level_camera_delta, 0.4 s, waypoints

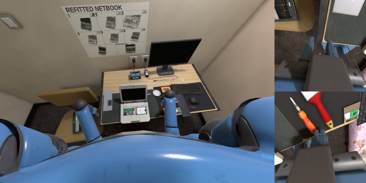R 271 802 278, 20 97 -13, 98 -20 -1, 3. L -348 759 207, -1 100 0, 100 1 7, 34. Base. Head -5 60. Camera 1614, 0 87 50, 100 0 0

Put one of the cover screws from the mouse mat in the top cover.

R434499490494426517503 L500500500 B500500500
